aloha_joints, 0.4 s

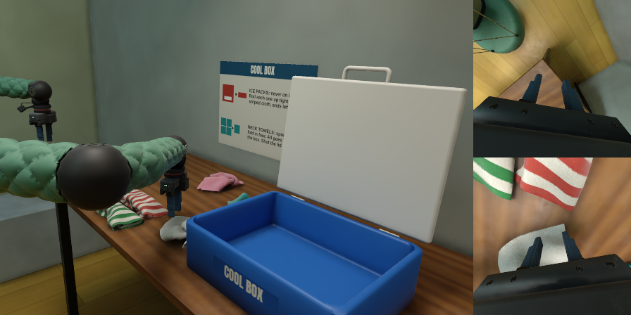R joints 115 78 -122 118 -89 81 -77, 624 -488 38, 0 0 -100, 90 43 0, 40. L joints 114 64 -105 134 102 -88 9, 546 261 158, 0 1 -100, 86 50 0, 41. Torso joints 532. Camera -76 -1317 525, 74 61 -27, 64 -77 3
[1.986, 1.115, -1.829, 2.336, 1.778, -1.535, 0.150, 0.37, 2.012, 1.363, -2.126, 2.062, -1.556, 1.417, -1.341, 0.36, 0.532]

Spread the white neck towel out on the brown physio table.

[1.986, 1.115, -1.829, 2.337, 1.777, -1.535, 0.150, 0.37, 1.986, 1.360, -2.131, 2.059, -1.575, 1.392, -1.338, 0.36, 0.532]
